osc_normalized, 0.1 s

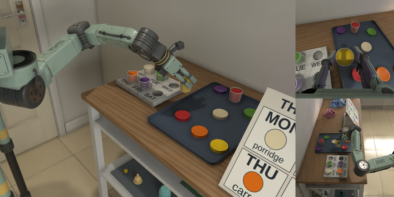R 791 -63 127, 70 5 -72, 7 -100 1, 47. Base. Camera 293 -852 629, 33 77 -54, 92 -40 0

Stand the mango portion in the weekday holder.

[-0.088, 0.125, -0.005, 0.001, -0.001, 0.050, 0.29, 0.000, 0.000, 0.000]
